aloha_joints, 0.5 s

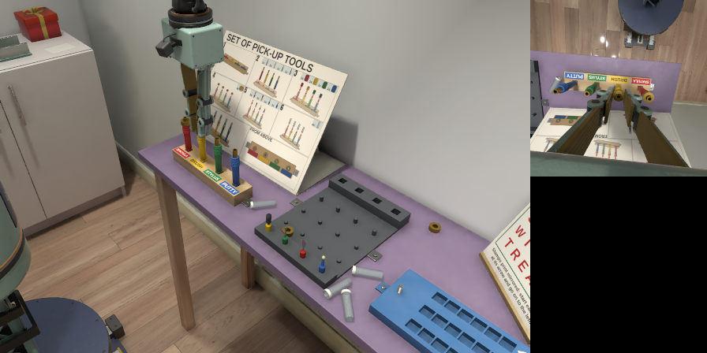R joints 20 31 130 0 19 163, 559 -197 131, 0 0 -100, 6 100 0, 24. Torso joints 146. Camera 74 -961 637, 54 59 -59, 74 -67 1
[0.357, 0.543, 2.276, 0.000, 0.327, 2.842, 0.13, 0.146]

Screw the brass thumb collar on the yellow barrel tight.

[0.356, 0.545, 2.276, -0.003, 0.325, 2.729, 0.22, 0.146]
